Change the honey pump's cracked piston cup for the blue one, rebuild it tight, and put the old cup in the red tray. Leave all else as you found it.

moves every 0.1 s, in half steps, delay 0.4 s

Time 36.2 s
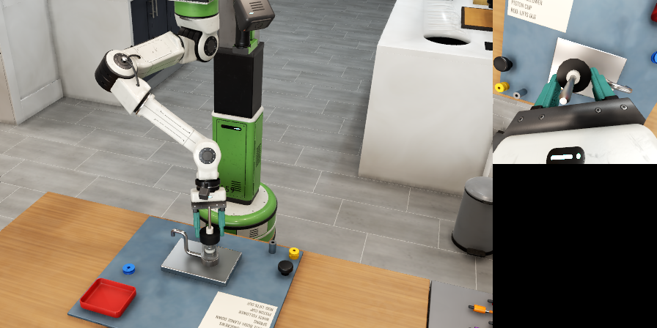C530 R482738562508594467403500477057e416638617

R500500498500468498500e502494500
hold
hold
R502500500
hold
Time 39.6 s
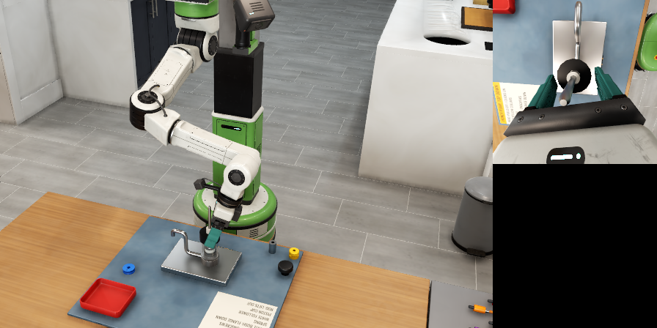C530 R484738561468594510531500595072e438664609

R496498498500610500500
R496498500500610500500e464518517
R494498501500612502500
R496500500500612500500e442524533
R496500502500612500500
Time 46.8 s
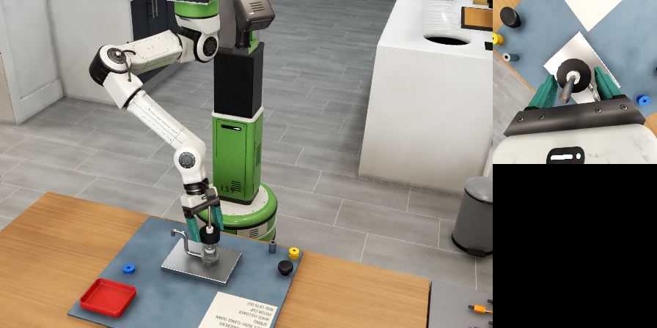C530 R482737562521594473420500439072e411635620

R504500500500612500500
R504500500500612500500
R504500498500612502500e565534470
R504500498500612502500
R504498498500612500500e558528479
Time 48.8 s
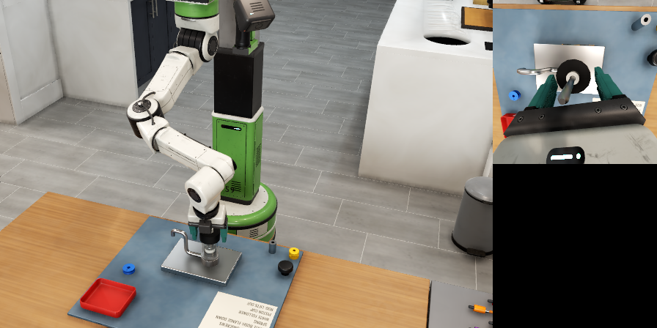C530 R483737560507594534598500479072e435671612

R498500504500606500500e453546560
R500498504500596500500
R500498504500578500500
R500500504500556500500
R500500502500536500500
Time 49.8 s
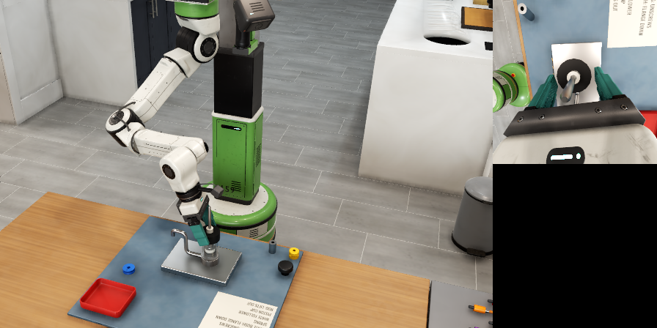C530 R482737561533594493480500402072e414691636

R500500500500500500460
R500500500500500500460
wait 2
R500498502500500500460
R500498502500500500460
R500498502500500500490
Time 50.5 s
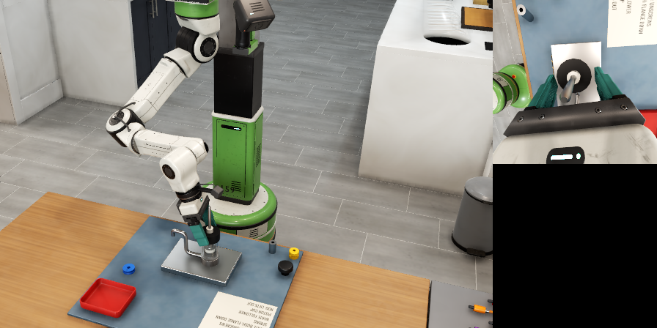C530 R481737561533594493479500402072e414691636

R500498502500498500490
R500500500500484500490e497484490
R500500500500468500500
R500500500500444500500
R500500498500424500500
R502500498500406500500
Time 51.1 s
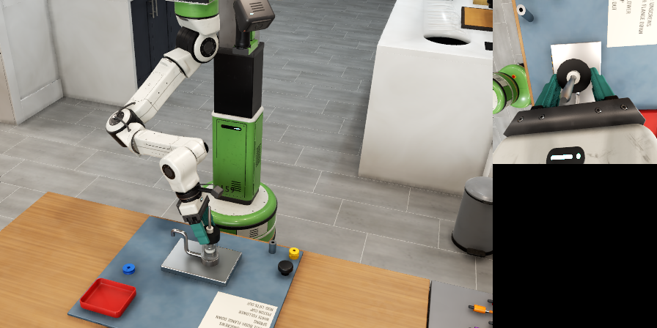C530 R482737561534594493479500402057e414691636

R502500498500394500500e545446436
R504500498500390500500
R504500498500390500500
R504500500500390500500e566464450
R504500500500388500500
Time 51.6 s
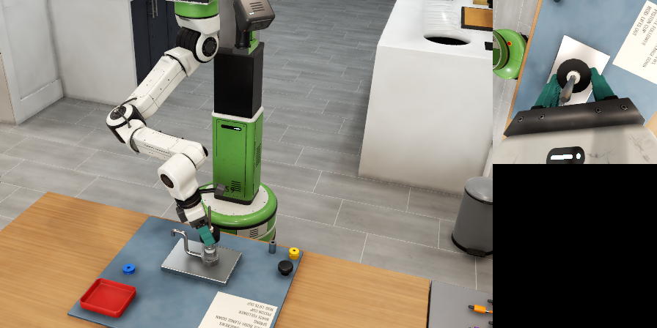C530 R482737561532594512534500406057e418683627

R504500502500388500500e554470467
R504500502500388500500
R504500502500390500500
R504500503500390500500e521482487
R504500503500388500500
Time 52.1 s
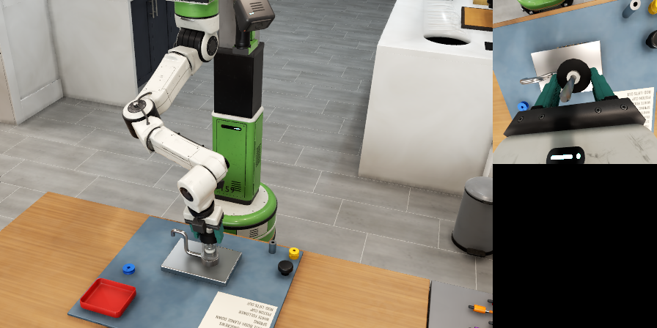C530 R482737560507594534598500479057e433672613

R502500504500388500500e492480497
R502500504500390500500
R500500504500390500500e468480506
R500500504500390500500
R500500504500390500500e453472512
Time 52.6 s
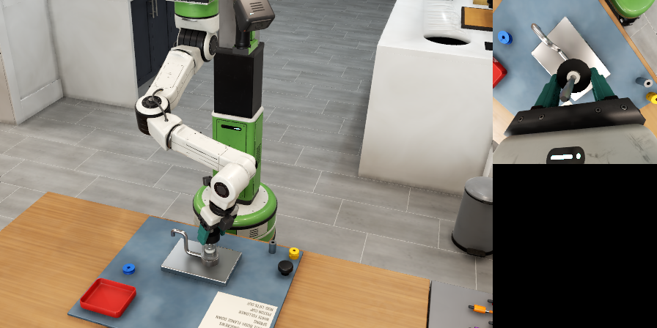C530 R483737560473594521562500579057e440665609

R498500504500390498500
R498500504500390498500e442466519
R498500504500390500500
R497500504500390500500
R496500502500390498500e437462532
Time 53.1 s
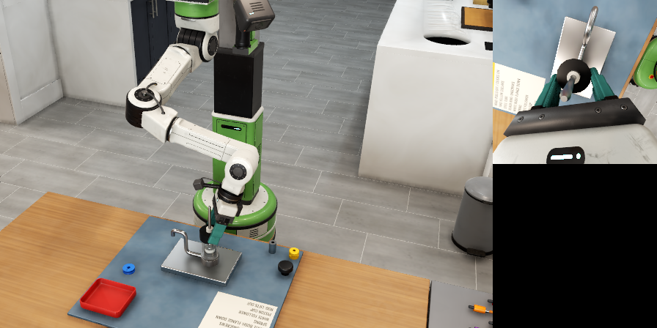C530 R484737561467594492476500597057e433660610

R496500502502390500500
R496500500502390500500
R496500500502392500500
R496500500502400500500
R498500500500412500500e502438500
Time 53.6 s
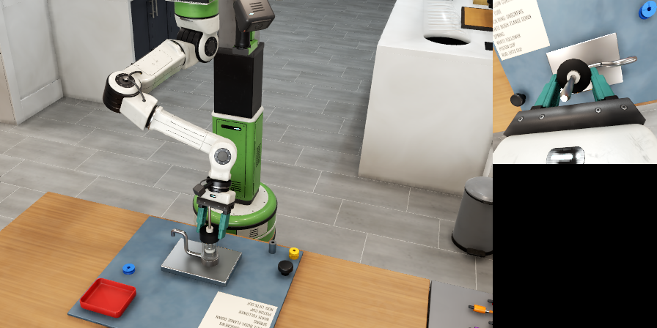C530 R483737562489594467405500531057e417651616

R498500500500434500500
R500500500500456500500
R500498500500476500500
hold
hold
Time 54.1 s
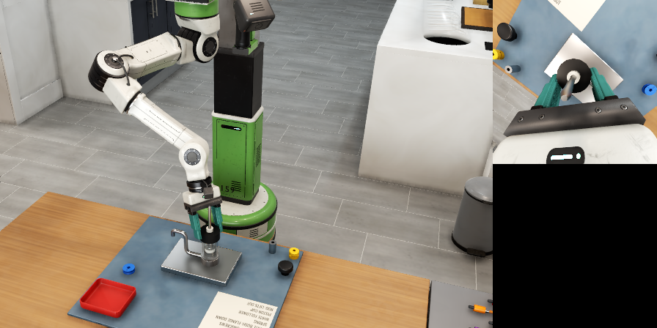C530 R482737562520594472419500442057e410638621

hold
R500498500500500500500
hold
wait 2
R500500500500500500500
hold
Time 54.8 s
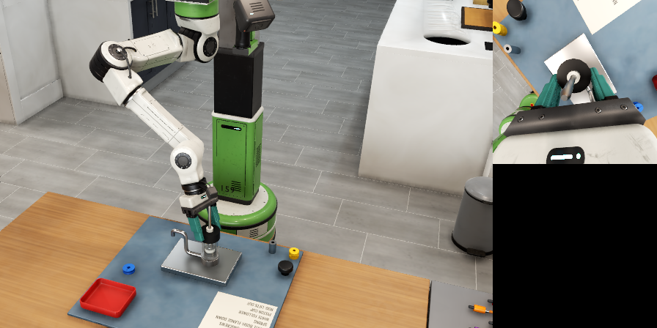C530 R482737562526594477433500426057e412632620

hold
hold
R500500500500500500515
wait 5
R500498502500504500500
R500498502500520500500
R502500502502538500500
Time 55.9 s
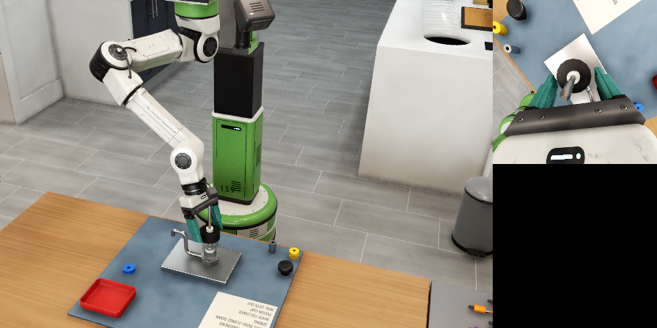C530 R482737562526594477433500426072e412633620

R504500502502562500500
R504500502500584500500
R504500502498602500500
R506498501498612500500
R506498499500616500500e552546467
R504500498500618500500
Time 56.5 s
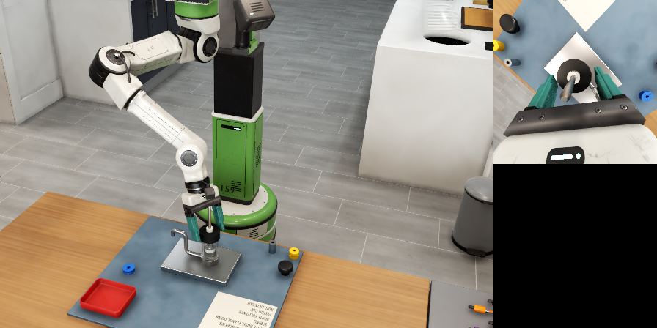C530 R482737562519594472416501446072e410638621

R504500498500618502500
R504500500500616502500e567536470
R504500498500616500500
R502498496500616500500e560530479
R500500496500616500500
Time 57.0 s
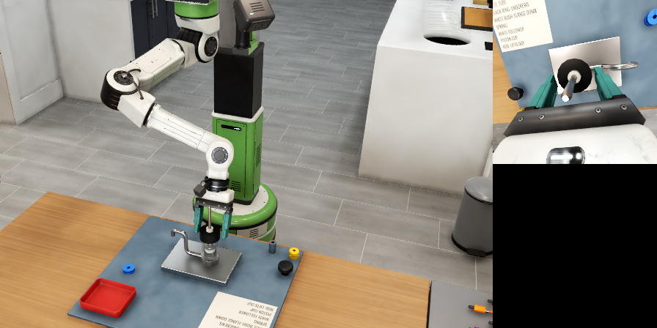C530 R483737562487594469409501541072e419652616

R500498496500616500500e549524486
R500500498500616500500
R500498496500616502500
R498500498500616500500e518518498
R496498497500616500500
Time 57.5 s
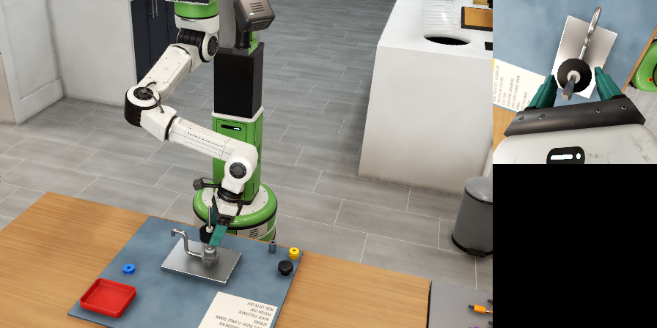C530 R484737561466594497492500600072e434661610

R496500498500616500500
R496500498500616500500e473518513
R494500501500616500500
R494498501498616500500e441522529
R496500502500616500500
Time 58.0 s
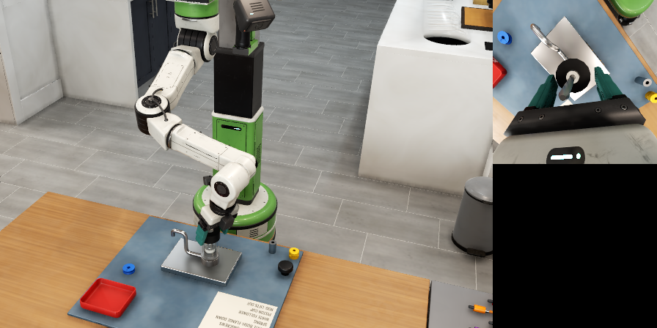C530 R483737560484594531589500546072e440668610

R496498502500616500500
R496500502500616500500e434540554
R497500504500614500500
R498498504500606500500
R500498504500594500500e464542553
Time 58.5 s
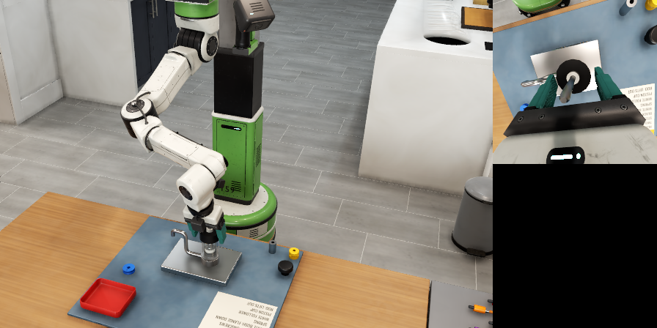C530 R482737560519594528584500445072e425676619

R500498502502570500500
R500500502502546498500
R500500502500524500500
R500500502
hold
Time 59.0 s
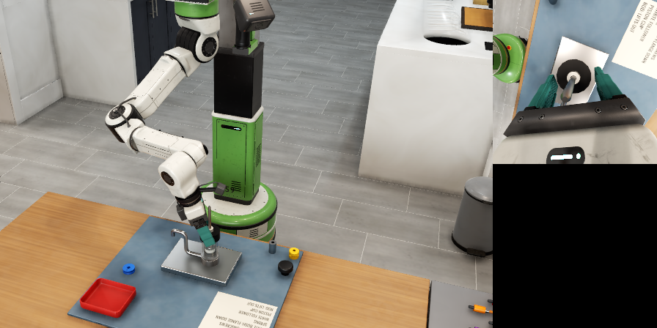C530 R482736561534594504512500401072e415685631

hold
hold
hold
hold
R498500500
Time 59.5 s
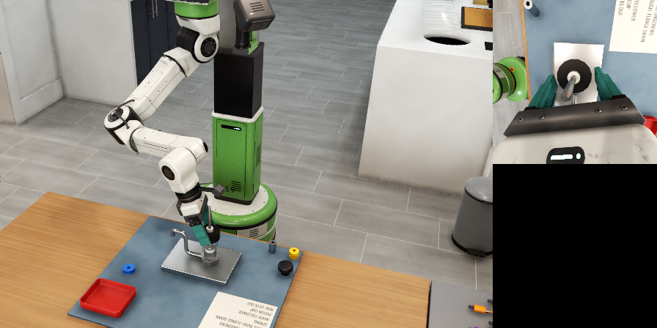C530 R482737561534594497490500401072e413688634

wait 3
R500498500500500500460
R500498500500500500460
R500498502500500500460
R500500502
hold
R500500500500500500460
R500500502500500500460
R500500502500500500490
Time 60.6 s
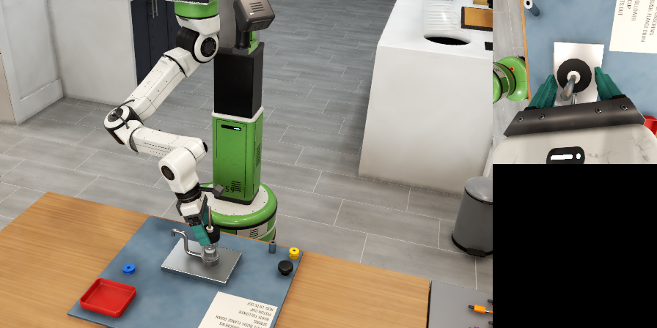C530 R481736561534594497490500400071e413688634

R500498502500490500490
R502498500500474500490
R502498500500450500500e509470471
R502498498500426500500
R502498498500406500500
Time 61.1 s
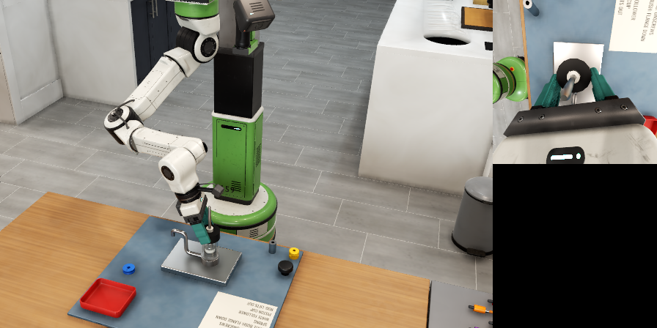C530 R481737561534594497490500400057e413688634

R504498498500394500500e549450440
R504498500500388500500
R506498499500384500500
R506498499500384500500e569462451
R506498501500384500500
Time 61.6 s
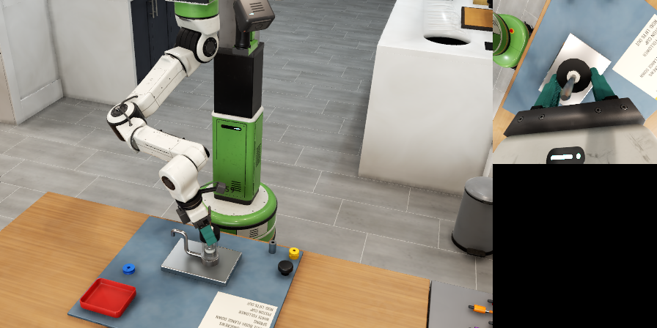C530 R482737560528594520558500418057e421678622

R504498503500384500500
R504498503500384500500e540478479
R504498503502384500500
R505498505500384500500e513480488
R503498506500386500500
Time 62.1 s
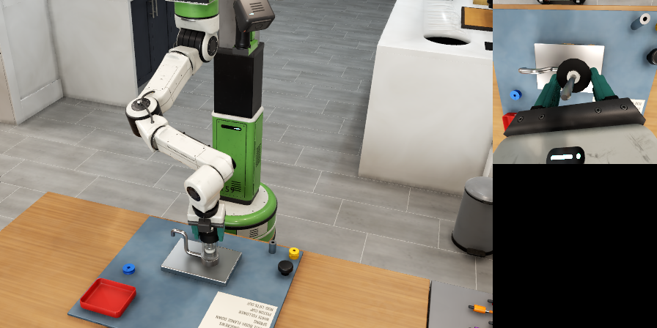C530 R483736560500594534600500499057e434670612

R503498506500386500500e484480500
R501498506500384500500
R501496506500384500500e463474507
R499496506500384500500
R499496506500386500500e447468514
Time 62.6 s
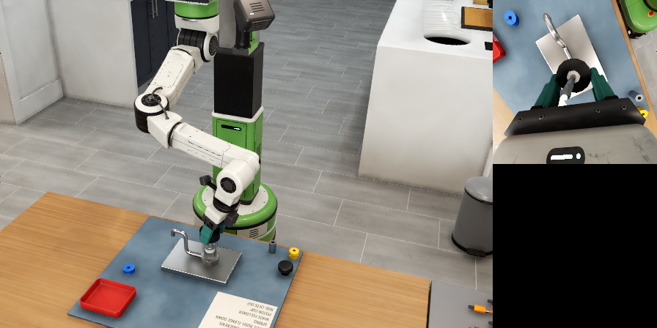C530 R484736560471594517550500586057e440665609

R497494504500386500500
R497494504500384500500e438462524
R496492502500390500500
R496490502500400500500
R496490502498420500500e457466523
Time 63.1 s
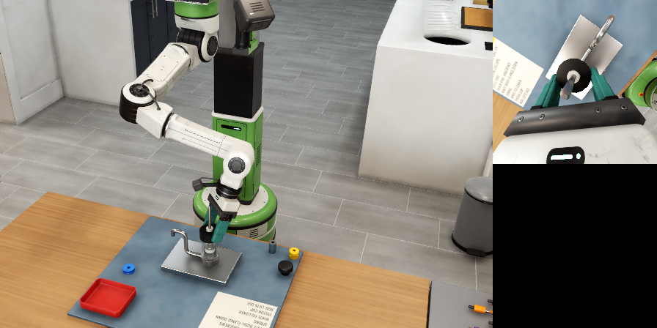C530 R484736562471594483450500587057e430658611

R498488502498442500500
R500494502500466500500
R500500500500486500500
hold
R498498500500500500500
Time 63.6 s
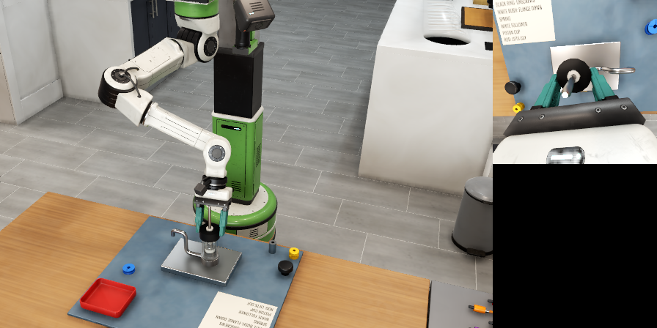C530 R483735562494594466401500517057e415650617

hold
R500496500
R500476500
R500450500
R500420500
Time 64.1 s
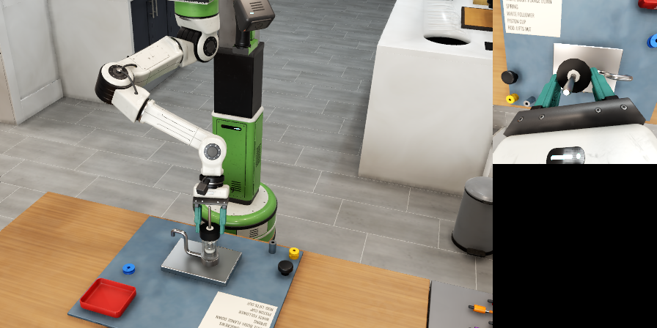C530 R483735562498594466400500506057e413647619

R502400500
R502390502e497420508
R502392504502502500500e497416512
R516402514500510500500
R533416526500520500500
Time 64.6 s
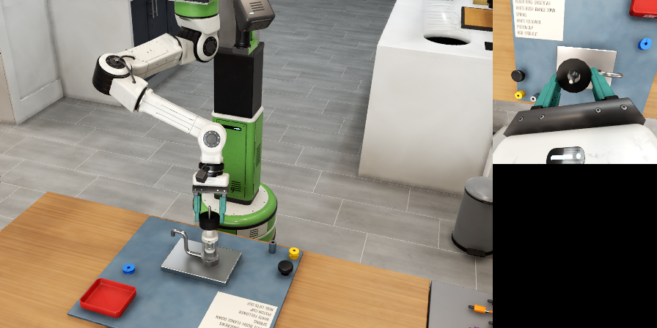C530 R483722562498594465400500506057e412641619

R551446538500528500500
R558474545500534500500
R562498549500538500500e562492464
R562516549502538500500e568502461
R560540549502536500500e572524459
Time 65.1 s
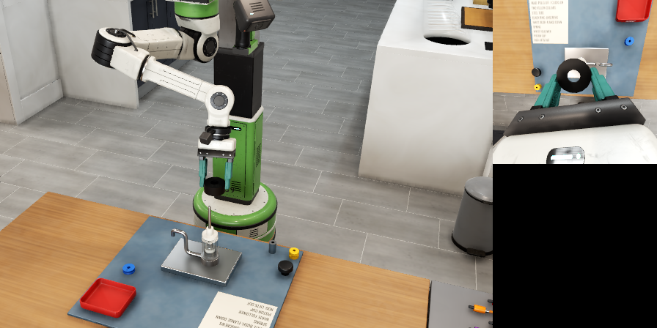C530 R487697566495594466401500516057e413622621

R554562546500534500500e570540461
R543584535500526500500
R529598525500518500500
R518606514500510500500
R511608509500506500500e527572487
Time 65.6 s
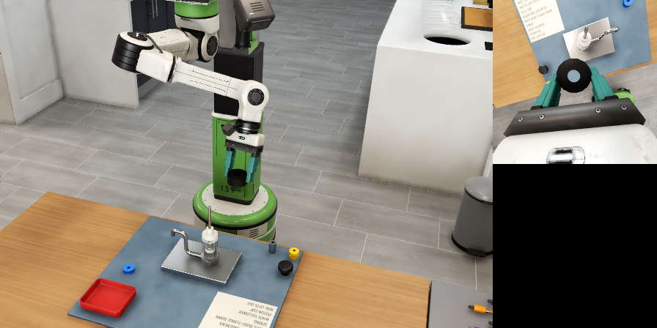C530 R503701579484594470412500548057e429622612

R509610507500504500500
R507610507500504498500
R507610507500504498500
R507606507498504500500e525574503
R507598505e529560503
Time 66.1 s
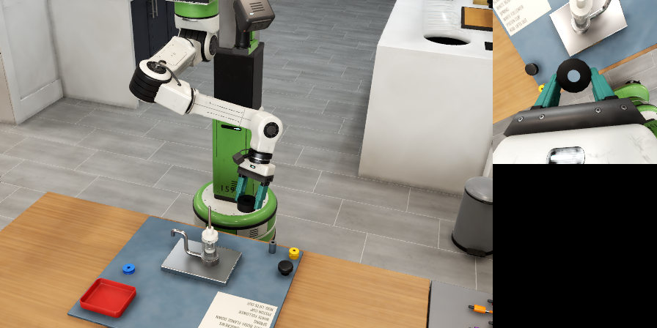C530 R509728584479594473419499559057e441640605

R502584504500502500500
R500558502
R500534502
R500512500
hold
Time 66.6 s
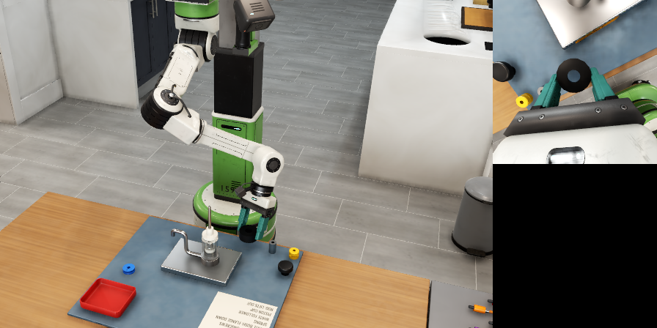C530 R511756585478594473421500561057e448659605

R500500500
hold
hold
R500500500500500500514
hold
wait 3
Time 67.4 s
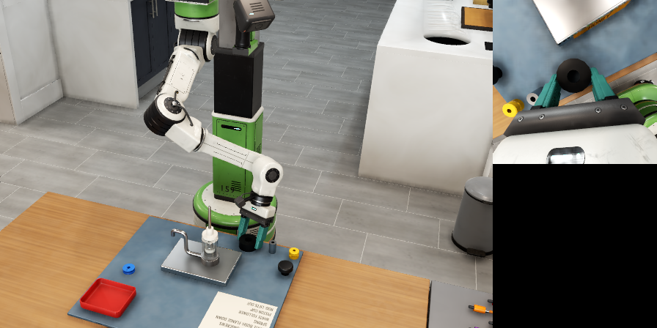C530 R511763585479594473421500562057e449665606

hold
R500488500
R498468498
R494442497498498500500
R491418495e479440492
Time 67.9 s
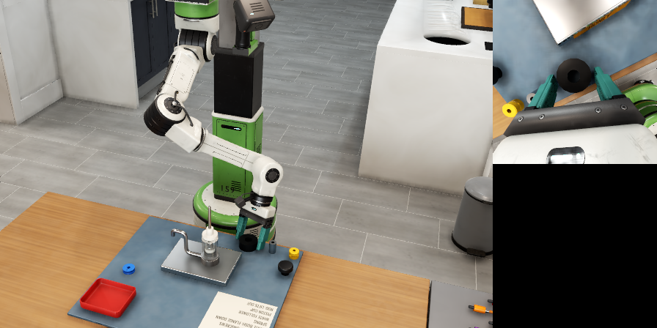C530 R511763585479594473421500562071e449665606

R487404492500496500500
R480400488500494502500
R463412480498490502500
R446426468494484503500
R428450456493480505500
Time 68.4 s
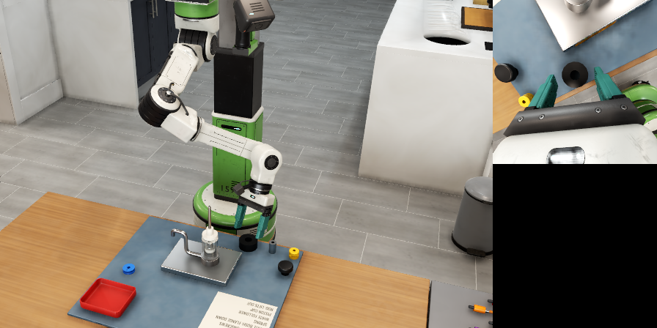C530 R510749584479594472420501561071e446658605

R419476449493478505500e437456526
R420498441495480505500
R429510432496484502500
R448514436498490500500
R467510448498496500500
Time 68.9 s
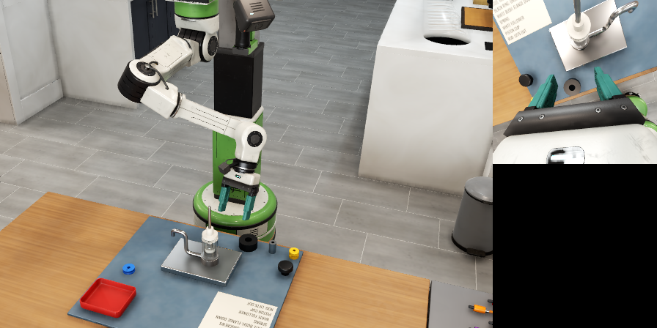C530 R495730575481592465412500547071e429639609

R484506468
R494504485
R498500496
hold
hold
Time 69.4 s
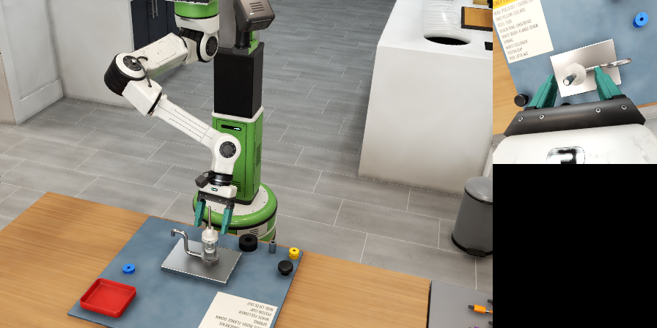C530 R483733561483591461408500540071e423638613

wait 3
R500500500500500500460
R500500500500500500460
R500500502500500500460
hold
R500498500500500500460
R500498500500500500460
R500500500500500500460
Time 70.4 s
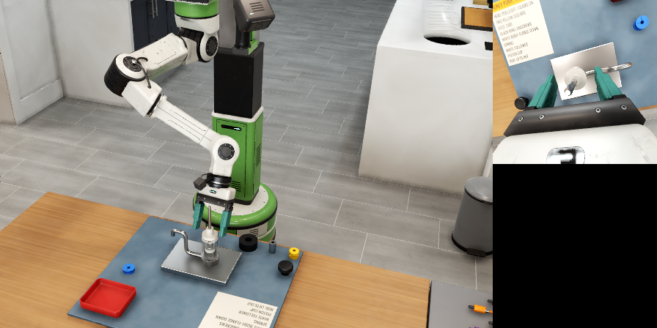C530 R482733560483591461408500540070e423639613

R500500500500500500461
hold
hold
hold
hold
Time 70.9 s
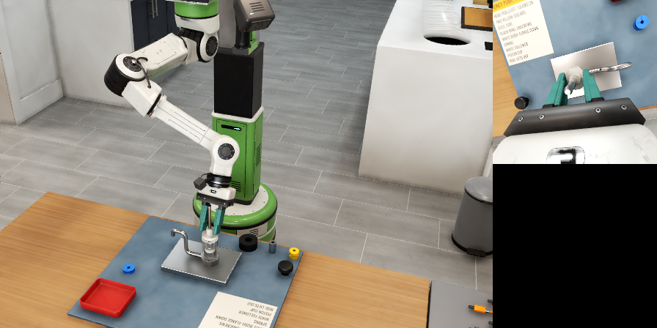C530 R482733560483591461408500540027e423639613

R500486502
R500464502
R500434500e497446506
R500408500e497426510
R500392500e496418517
R500390500e494420521
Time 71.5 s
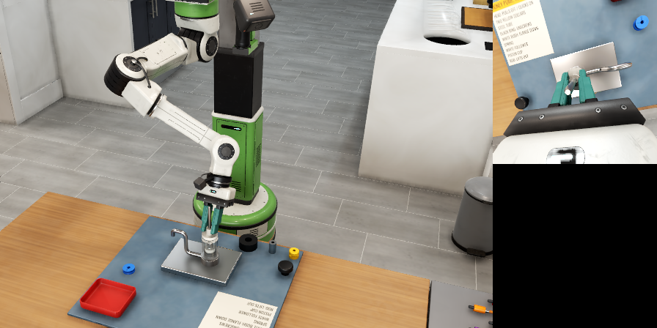C530 R482732560483591461408500540019e423638613

R503408506e494434521
R506434515e496462515
R507478527e487508506
R511528539e489544493
R516566548
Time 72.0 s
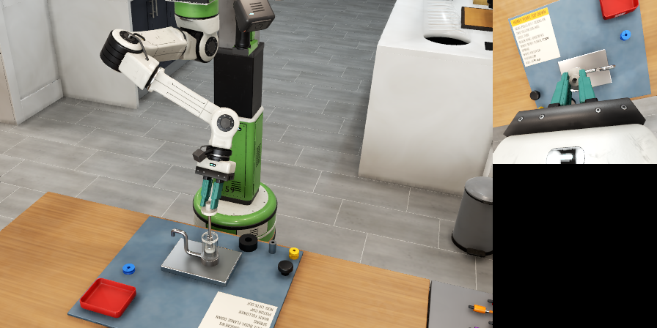C530 R482709560483591461408500540019e421620616

R521586554
R519592556
R519594556
R519594556
R517596556e522576485
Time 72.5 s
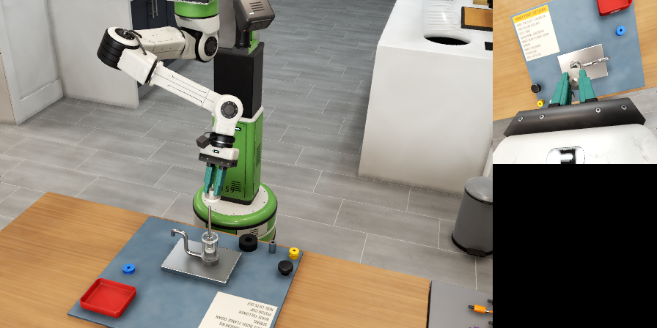C530 R485707568483591461408500540019e419623617

R514600549e525574489
R513602539e522584495
R510600529e520580500
R504594518
R501574508
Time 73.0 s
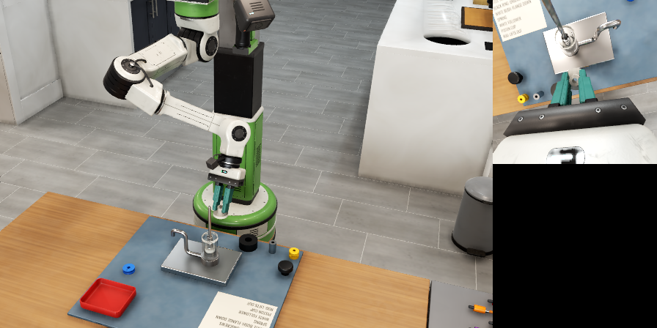C530 R490735584483591461408500540019e424646612

R500548504e505546509
R500524502e497534510
hold
hold
hold
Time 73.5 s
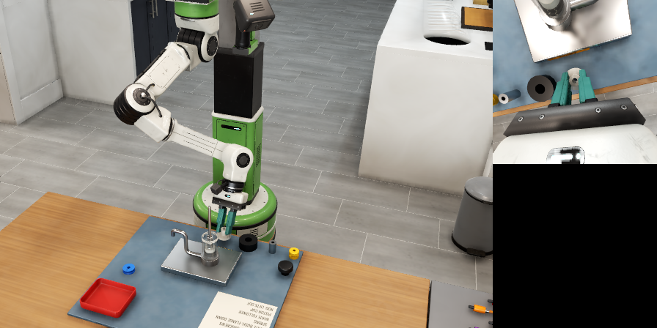C530 R491759589483591461408500540019e427664613

R500500500500500500514
hold
hold
hold
hold
R500498500
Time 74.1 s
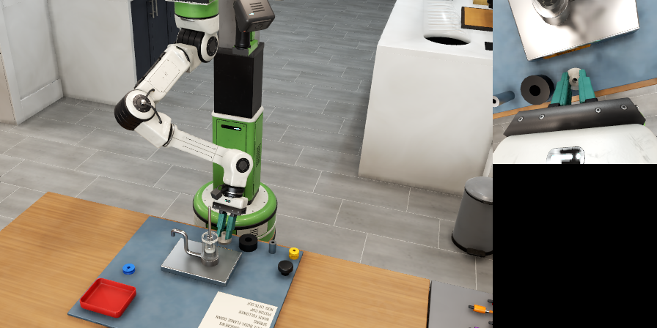C530 R491761590483591461408500540019e427666614

R499488492500502500500
R498470480500504500500
R494450465500508500500
R490428451500510500500
R489416443500512500500
